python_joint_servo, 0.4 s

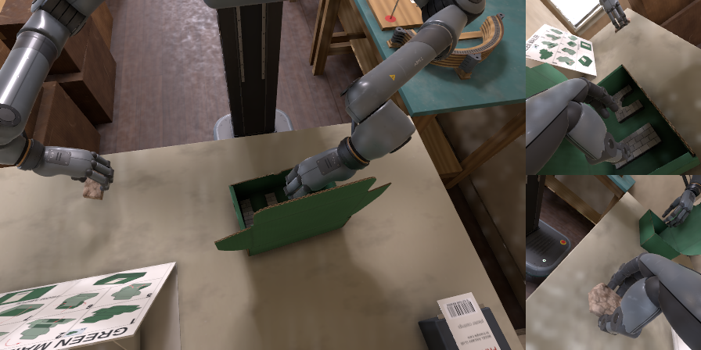R joints -4 59 10 91 96 -94 -87, 414 -480 862, 1 -1 -100, 10 99 -1, 40, tips 16 17 123, 26 74 124, 6 73 124, -15 71 121. L joints 55 45 -58 97 88 -59 -31, 563 18 913, -1 -1 -100, -11 99 -1, 54, tips 17 -11 124, 27 -82 125, 6 -82 125, -16 -82 121. Torso joints 676. Base. Camera 827 -145 1520, -45 10 -89, 20 98 1
right.servo_j([-0.066, 1.033, 0.182, 1.585, 1.669, -1.643, -1.514])
right.gripper.move(0.040)
right.move_thumb(0.016, 0.017, 0.123)
right.move_index(0.026, 0.074, 0.124)
right.move_middle(0.006, 0.073, 0.124)
right.move_ring(-0.015, 0.071, 0.121)
left.servo_j([0.962, 0.780, -1.006, 1.695, 1.539, -1.026, -0.537])
left.gripper.move(0.054)
left.move_thumb(0.017, -0.011, 0.124)
left.move_index(0.027, -0.082, 0.125)
left.move_middle(0.006, -0.082, 0.125)
left.move_ring(-0.016, -0.082, 0.121)
torso.move(0.676)
base.move(0.000, 0.000, 0.000)

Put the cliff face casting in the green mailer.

right.servo_j([-0.068, 1.035, 0.187, 1.589, 1.675, -1.648, -1.509])
right.gripper.move(0.025)
right.move_thumb(0.017, 0.033, 0.120)
right.move_index(0.025, 0.064, 0.123)
right.move_middle(0.006, 0.068, 0.123)
right.move_ring(-0.015, 0.069, 0.121)
left.servo_j([0.961, 0.781, -1.005, 1.697, 1.539, -1.025, -0.536])
left.move_thumb(0.017, -0.012, 0.124)
left.move_index(0.027, -0.081, 0.125)
